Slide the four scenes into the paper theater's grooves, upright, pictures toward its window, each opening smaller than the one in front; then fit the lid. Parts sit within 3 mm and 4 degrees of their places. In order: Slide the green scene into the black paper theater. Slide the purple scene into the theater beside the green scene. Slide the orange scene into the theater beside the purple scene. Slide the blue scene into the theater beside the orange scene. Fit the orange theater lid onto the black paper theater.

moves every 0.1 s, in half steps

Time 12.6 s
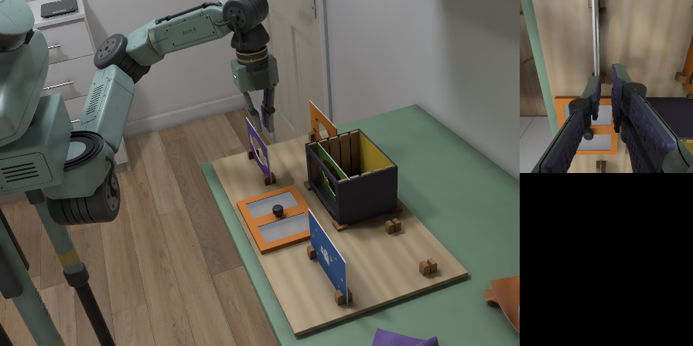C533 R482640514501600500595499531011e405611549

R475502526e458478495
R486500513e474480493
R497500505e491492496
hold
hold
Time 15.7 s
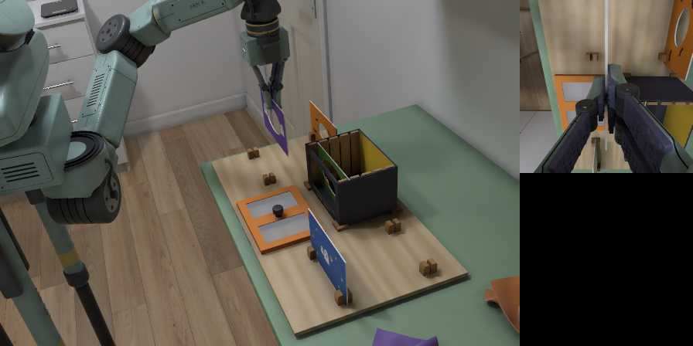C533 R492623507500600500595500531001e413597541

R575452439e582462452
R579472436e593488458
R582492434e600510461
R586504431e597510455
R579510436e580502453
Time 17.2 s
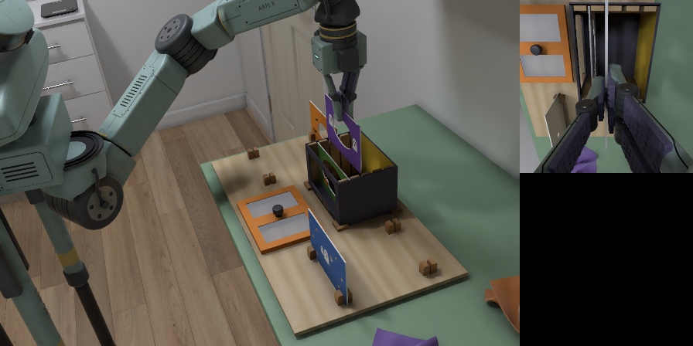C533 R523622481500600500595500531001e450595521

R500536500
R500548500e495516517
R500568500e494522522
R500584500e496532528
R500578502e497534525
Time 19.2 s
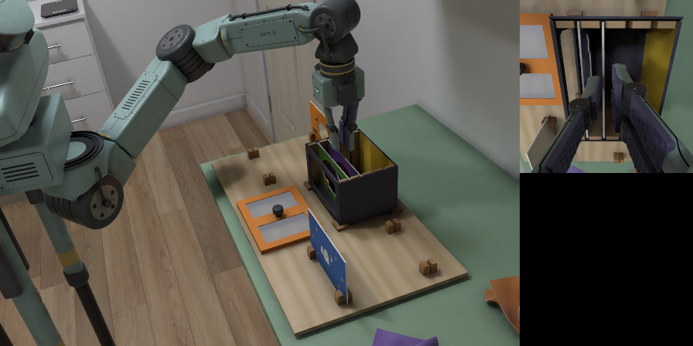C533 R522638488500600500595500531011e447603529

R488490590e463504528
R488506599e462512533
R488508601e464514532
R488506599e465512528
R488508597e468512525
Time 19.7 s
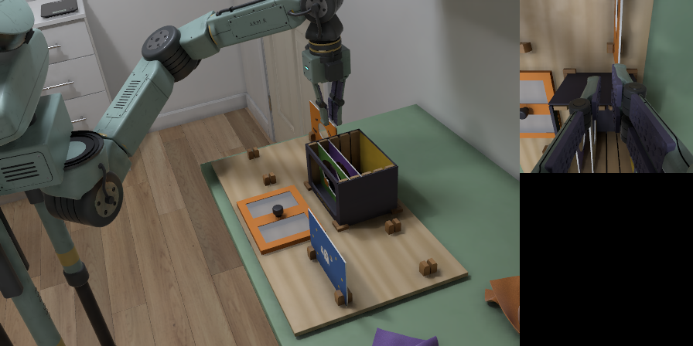C533 R519639513500600500595500531011e437605537

R488508588e474512520
R491506575e479510515
R494504557e486506509
R496502540
R497502523
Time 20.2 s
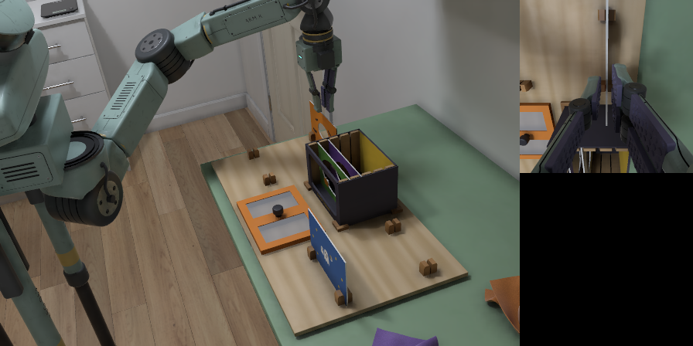C533 R517640529500600500595500531011e432608540

hold
hold
hold
R500514500
R500530500
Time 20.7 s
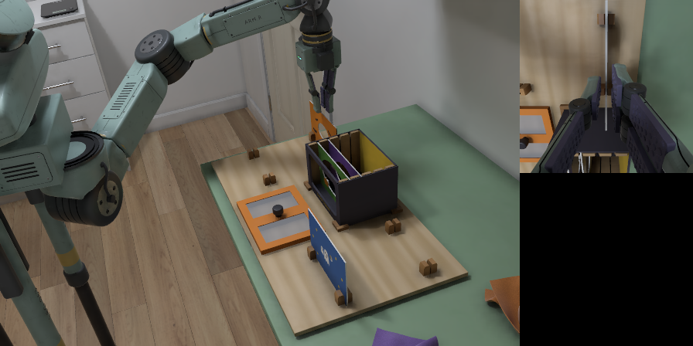C533 R517642529500600500595500531011e432608541

R500536502
R500528500
R500520500
R500516500
R500510500
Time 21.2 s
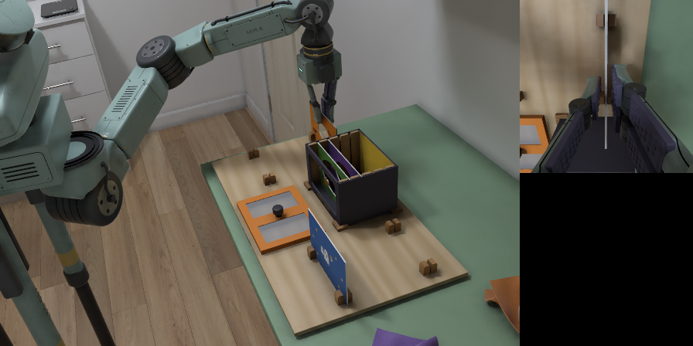C533 R517649530500600500595500531011e431612543

hold
hold
hold
R500498500500500500489
hold
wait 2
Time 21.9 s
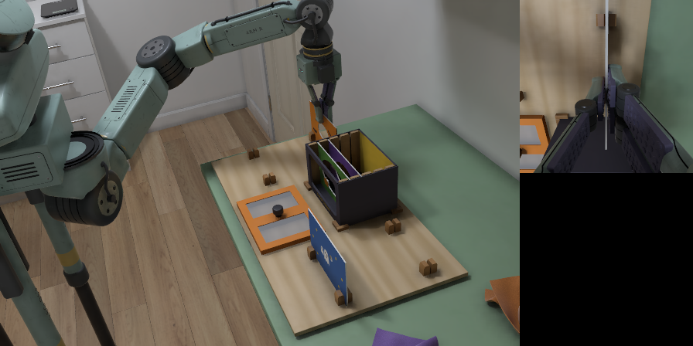C533 R517648530500600500595500531002e431612543

hold
hold
hold
hold
R500486500e501484494
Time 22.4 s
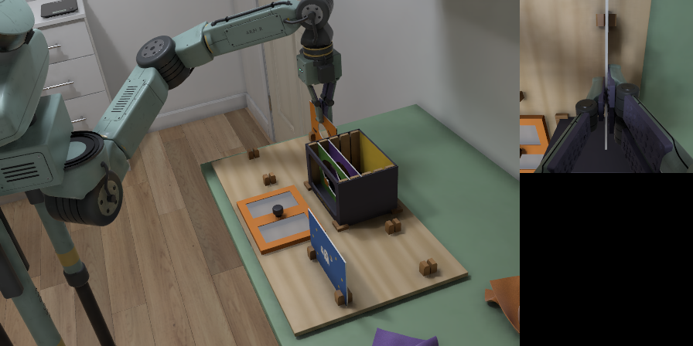C533 R517649530500600500595500531001e431612543

R500462500
R500432500
R500410500
R502396491e519450465
R505400476e524446458
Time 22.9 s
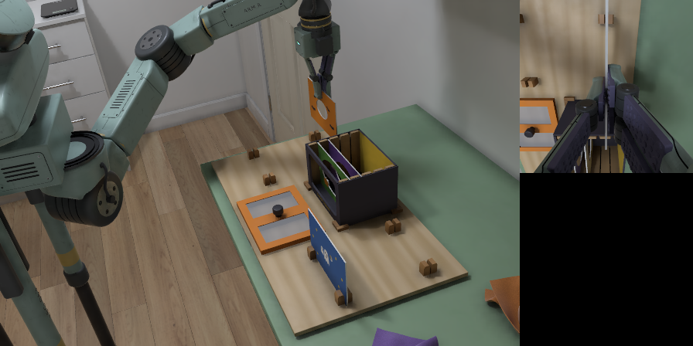C533 R517630529500600500595500531001e434604537

R512418452e530454457
R519452424e535474462
R525478403e537482464
R527496394e538488465
R529502394e540492465
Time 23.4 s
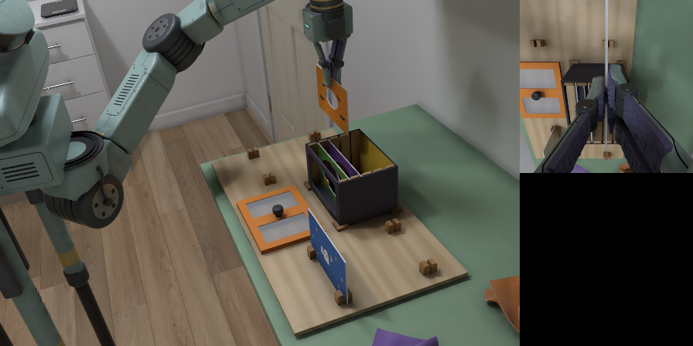C533 R522618509500600501595500531001e442596527

R527506396e540496465
R525508405e538496465
R520508420e530498469
R516506439
R511506457
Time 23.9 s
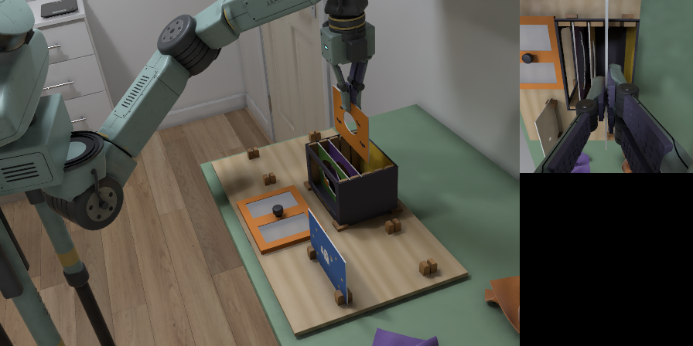C533 R528620487500600501595500531001e452595518

R507504474
hold
hold
hold
R500510500
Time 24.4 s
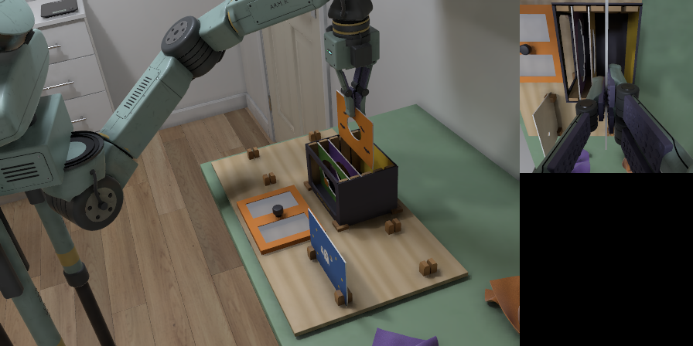C533 R529621483500600500595500531001e453595517

R500522500
R500538500
R500550500e496516519
R500568500e493524526
R500582500e494532530
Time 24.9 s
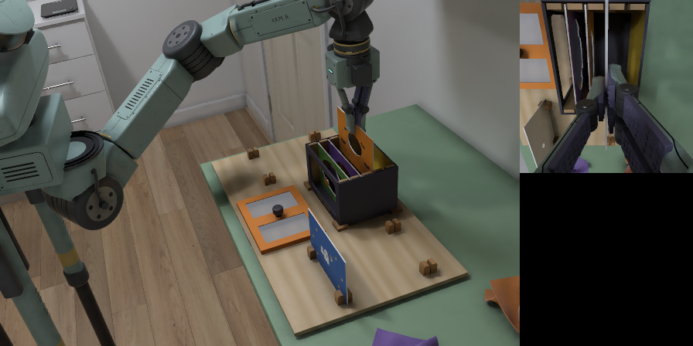C533 R529632483500600500595500531001e452600522

R500580502e496534528
R500566500e498528521
R500546500e499522515
R500530500e500514508
R500516500
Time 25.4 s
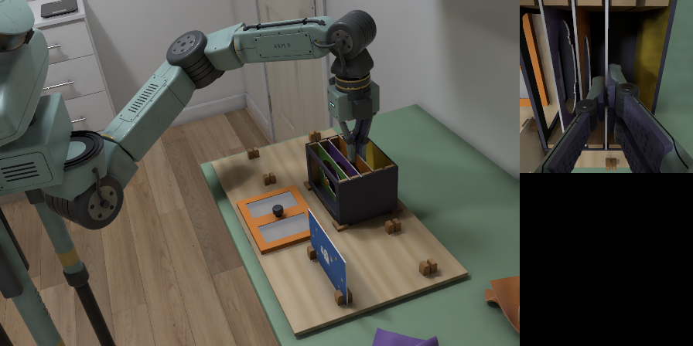C533 R529647483500600500595500531001e452606526

hold
hold
R500502500500500500510
R500502500500500500505
hold
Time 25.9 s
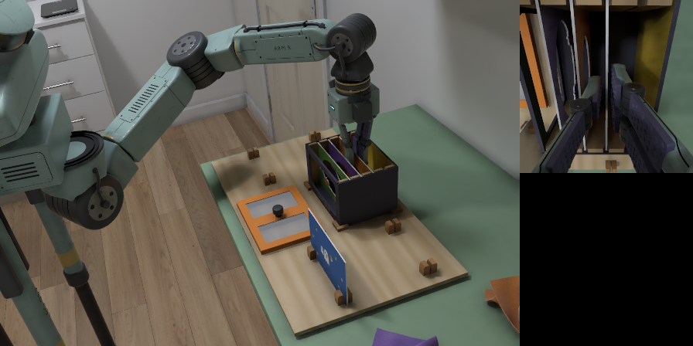C533 R529648483500600500595500531014e452607527

hold
R500486498
R500464498
R494450483
R485452456e502472479
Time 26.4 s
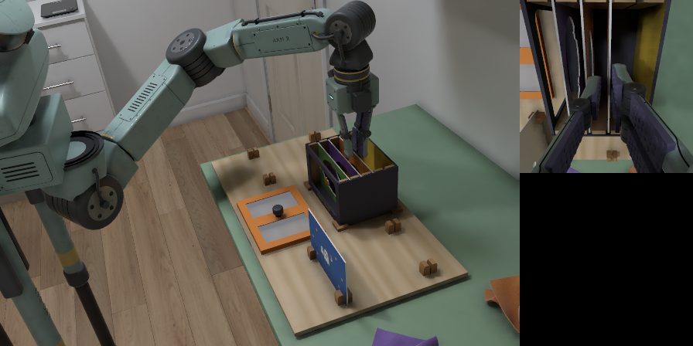C533 R528641481500600500595500531011e452604525

R475466428e505470474
R467486411e509478476
R465502403e522502479
R465508401e532516479
R467508403e531510473
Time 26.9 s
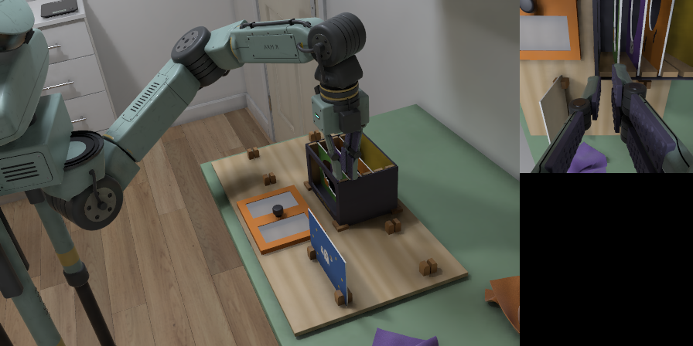C533 R520639457501600501595499531011e457602519

R468506405e526496466
R465504403e524490460
R466504407e533506460
R470506414e539518461
R475506432
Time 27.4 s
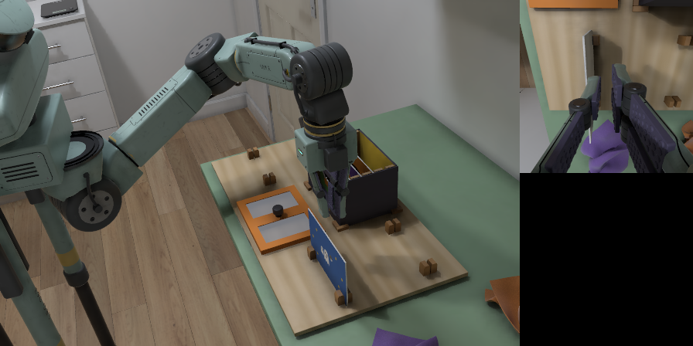C533 R511640434500600501595499531011e465602509

R480504445
R485502460
R493502477
hold
R500500498
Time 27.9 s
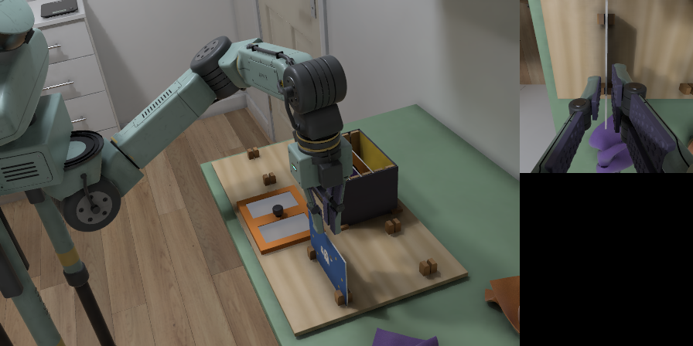C533 R509640427500600501595500531011e468602504

hold
hold
R500516500
R500530500
R500534502
R500526502
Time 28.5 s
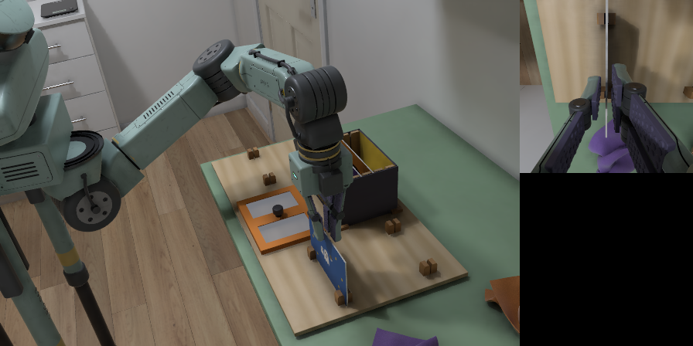C533 R509645427500600500595500531011e469605505

R500522500
R500516500e499504504
R500510500e496498503
hold
hold
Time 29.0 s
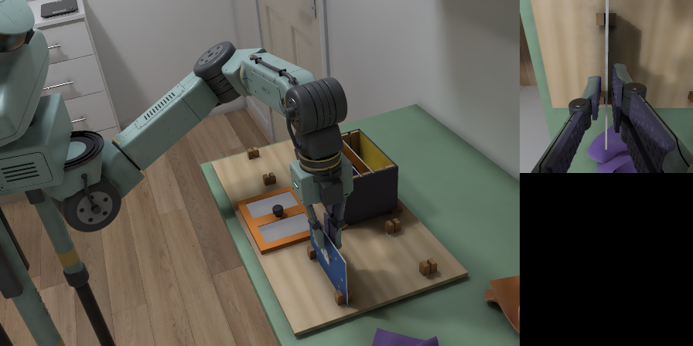C533 R509649427500600500595500531011e469606505

hold
R500500500500500500489
hold
hold
hold
hold
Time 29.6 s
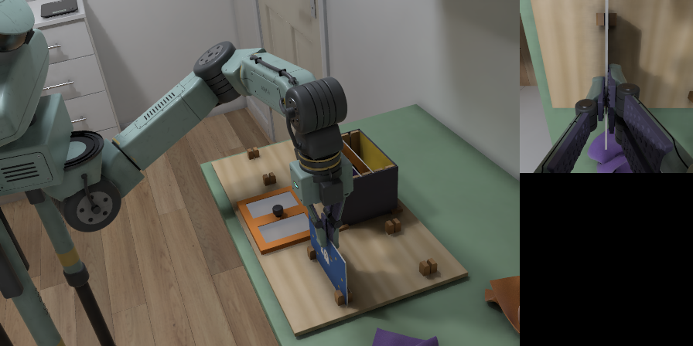C533 R509649427500600500595500531002e469606505

hold
hold
hold
R500486500
R500462500
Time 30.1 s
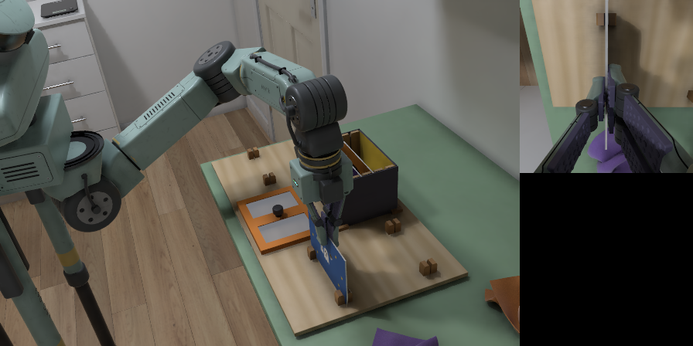C533 R509647427500600500595500531001e469605505

R504436507
R508418521e484466493
R516414537e481466498
R524420556e479472506
R531428571e480480512
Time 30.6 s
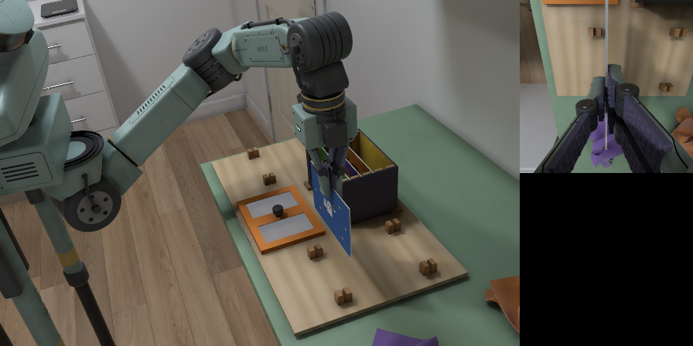C533 R513626436500600500595500531001e465598505

R535436578e482484512
R536452582e484490513
R539474590e486500521
R543494597e487508527
R545504597e489512527
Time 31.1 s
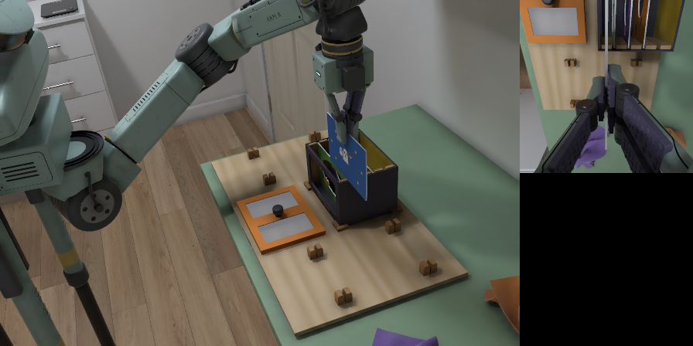C533 R523618459500600500595500531001e461597510

R543506595e492512522
R542506593e492508518
R539506586e493506514
R532508573e496504509
R524508556
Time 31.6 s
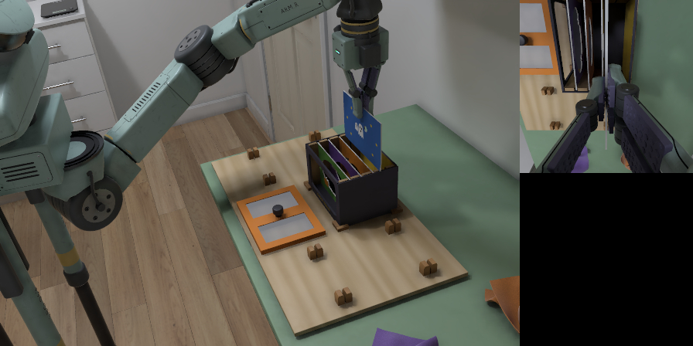C533 R533620481500600500595500531001e459599514

R518506539
R511504522
hold
R500500502
hold
hold
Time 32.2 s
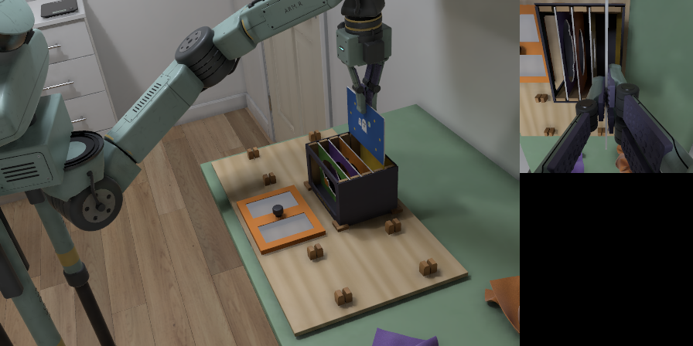C533 R534620485500600500595500531001e459600515

R500510498
R500522498
R500538500
R500548500e496520521
R502568500e494528528
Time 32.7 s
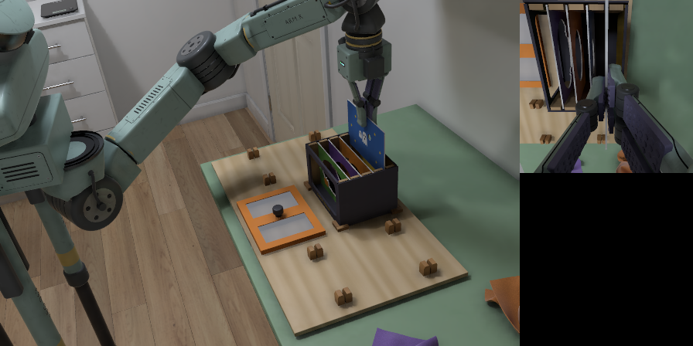C533 R535629485500600501595500531001e459604518

R500582500e494538532
R500580500e498538527
R500566500
R500546500
R500532500
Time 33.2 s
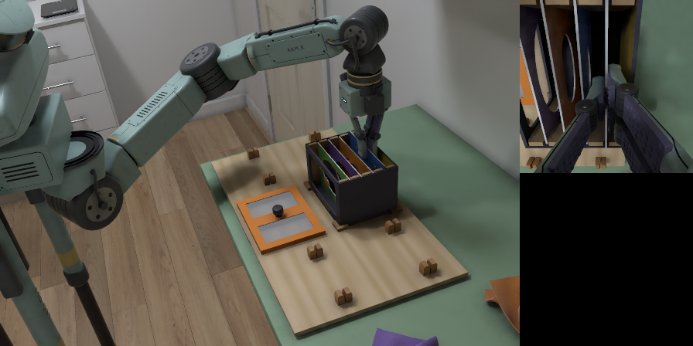C533 R535646485500600500595500531001e458613524

R500516500
hold
hold
R500500500500500500510
R500500500500500500505
hold
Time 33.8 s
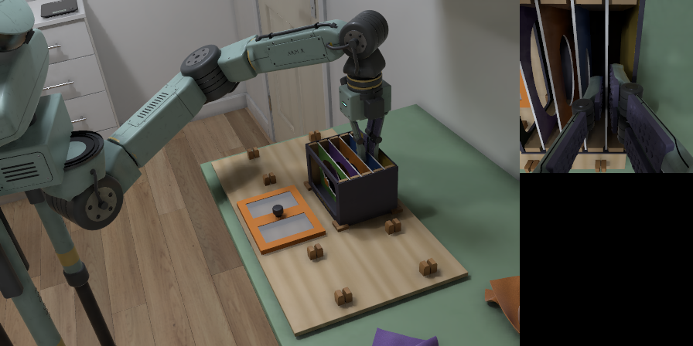C533 R535648485500600500595500531011e458614525

hold
R500496500
R500476500
R495456497
R471448490e484470499
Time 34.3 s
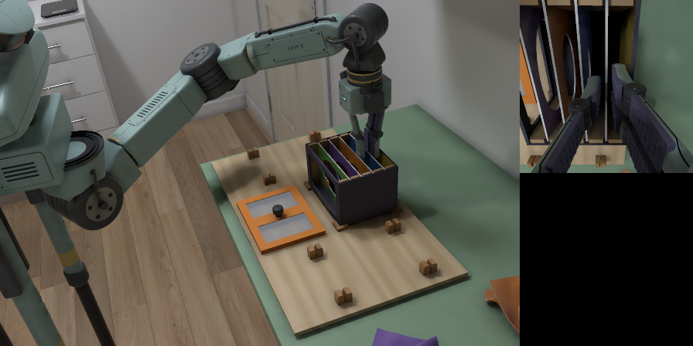C533 R534643485500600500595500531011e458612524

R443452481e468470515
R421472476e457480529
R410488472e454492536
R406500471e453496537
R402502470498500502500e454496532
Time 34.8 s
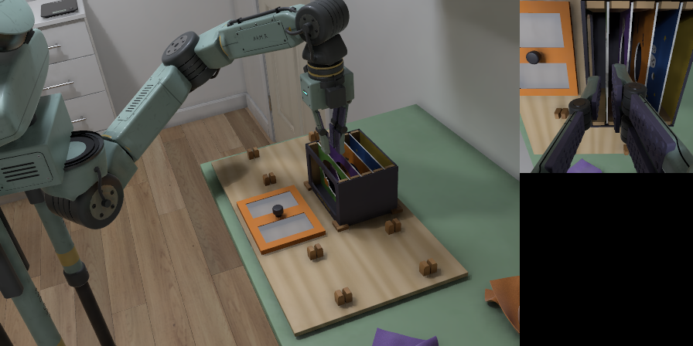C533 R515637479501600501595499531011e447607531

R404504469e457498529
R408510470e461502527
R416530471e465510528
R432550478e472518524
R452562484
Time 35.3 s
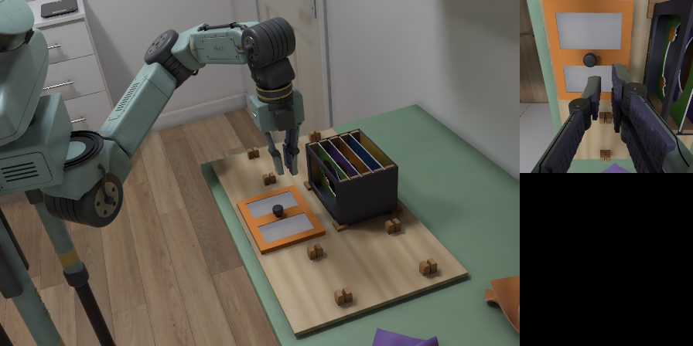C533 R492643471501600501595499531011e437608538

R472558492
R485546495
R491530498
R496514499
hold
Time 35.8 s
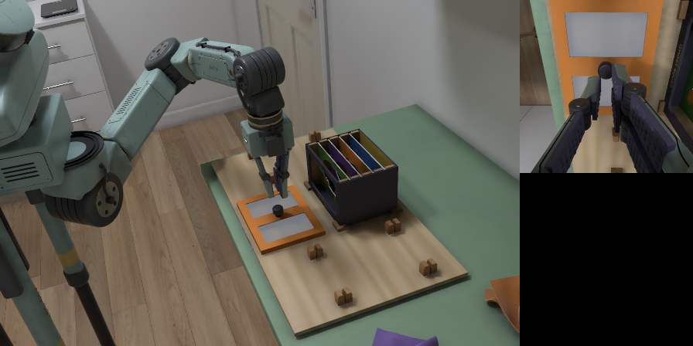C533 R488653470500600500595500531011e436613541

hold
hold
R500522500500500500525
R500544500e499516506
R500554500e498520509
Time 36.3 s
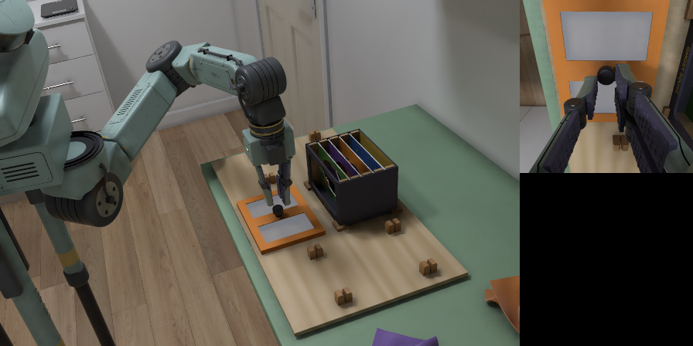C533 R488659470500600500595500531022e436615541

R500548500e500522508
R500536498e501518506
R500524500e499510504
R500514500
hold
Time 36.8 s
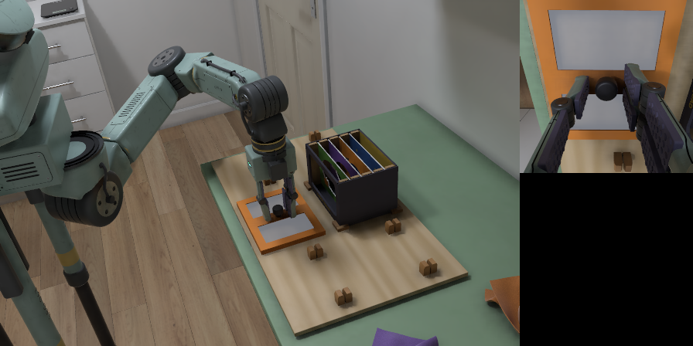C533 R488666470500600500595500531036e436619543

hold
hold
R500500500500500500464
hold
hold
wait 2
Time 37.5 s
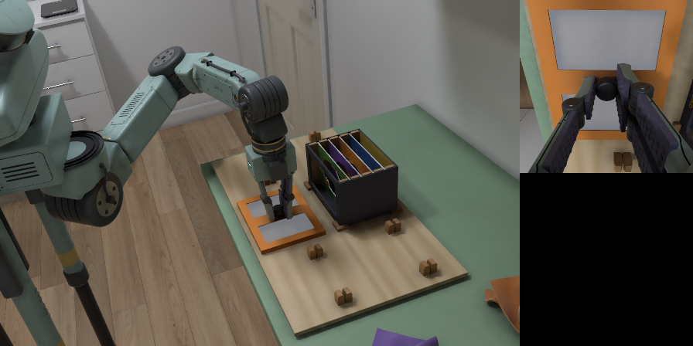C533 R488666470500600500595500531020e436619543

hold
hold
hold
R500486500
R500464500
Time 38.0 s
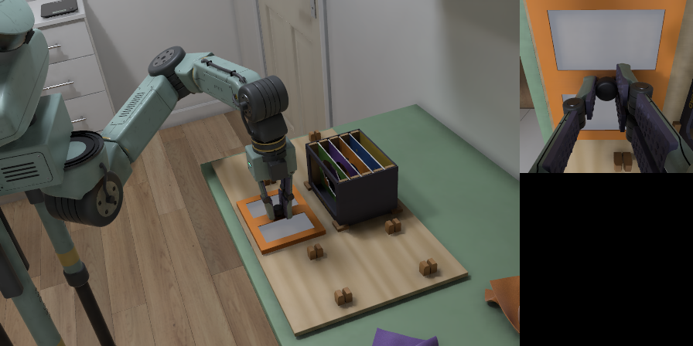C533 R488665470500600500595500531019e436619543

R500438500
R500416500e497458486
R502404500e498452482
R507402503e502454479
R526412509e512462477
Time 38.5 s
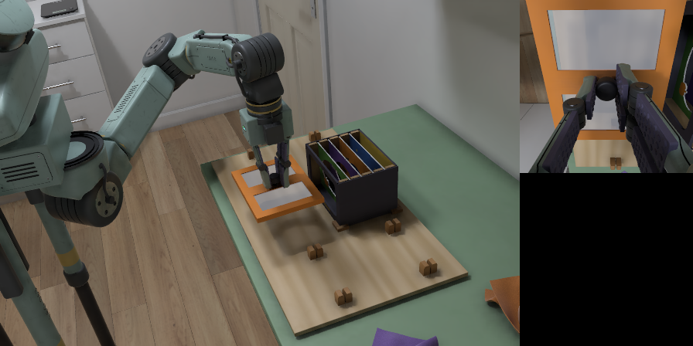C533 R489644470500600500595500531019e436609539

R555436519e523474475
R579464526e535488472
R592492530e540500475
R594506529e544506474
R592512530e542510475
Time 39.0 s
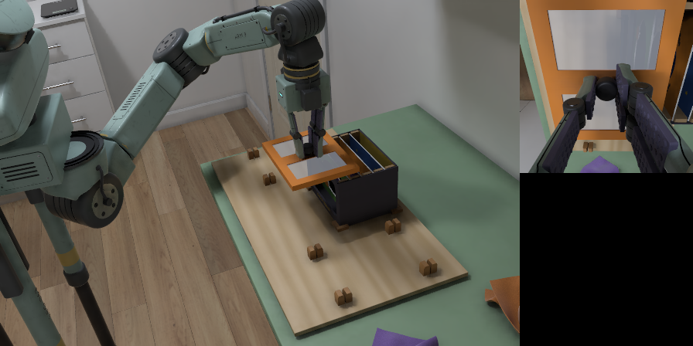C533 R508635476499600500595501531019e445606532

R584512529e538510476
R573512526e534506477
R557510519
R539508512
R524506509
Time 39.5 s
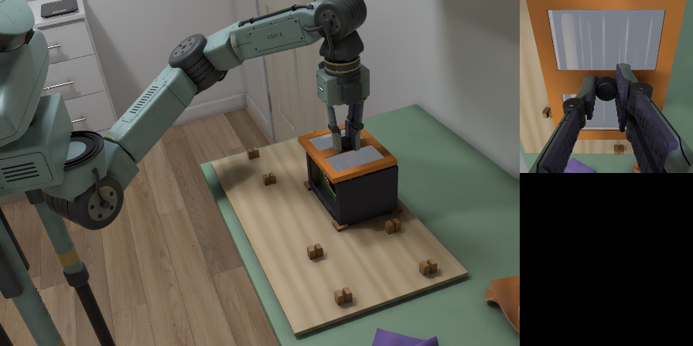C533 R525637482499600500595501531019e453608526

hold
R502502502
hold
hold
R500504500
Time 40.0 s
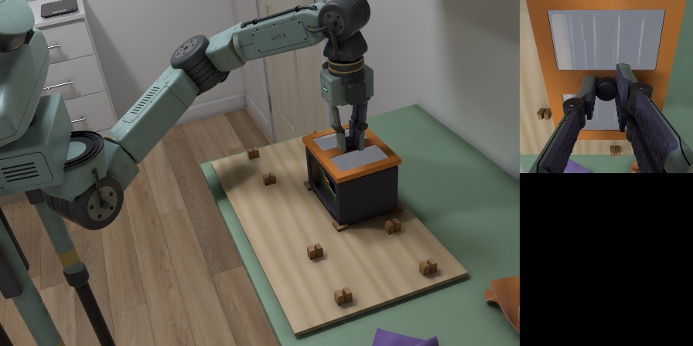C533 R526638482500600500595500531019e454608526

R500508500500502500500
R500510500
R500512500
R500512500
R500512500
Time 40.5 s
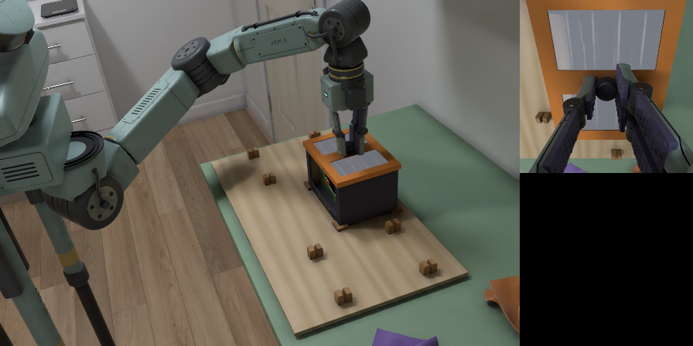C533 R526641482500600500595500530019e454610527

hold
hold
R500502500500500500526
hold
hold
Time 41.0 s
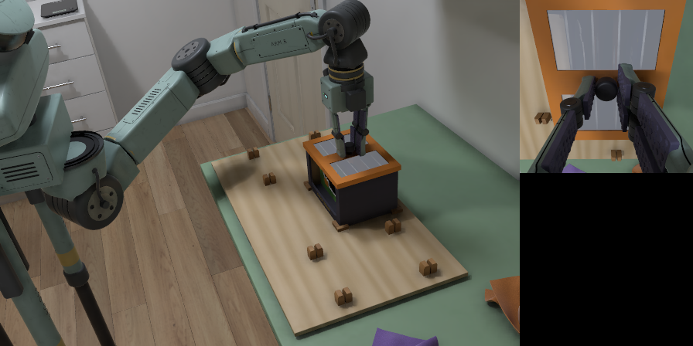C533 R526641482500600500595500530027e454610527

hold
hold
hold
R500498500
R500478500
